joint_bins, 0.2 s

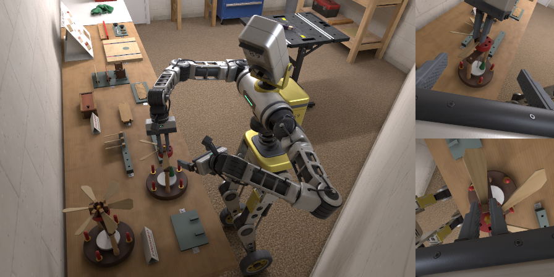R joints 97 6 -83 69 -79 87 -17, 482 66 250, -3 24 -97, 99 -14 -6, 16. L joints 47 84 -31 117 133 -57 137, 404 217 337, 32 -82 -47, -93 -36 0, 110. Torso joints 464. Base. Camera 636 944 1101, -26 -70 -67, -95 31 5

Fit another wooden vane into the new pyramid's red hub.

135 127 131 121 132 136 126 37 128 128 128 128 128 128 128 255 128 128 128 128
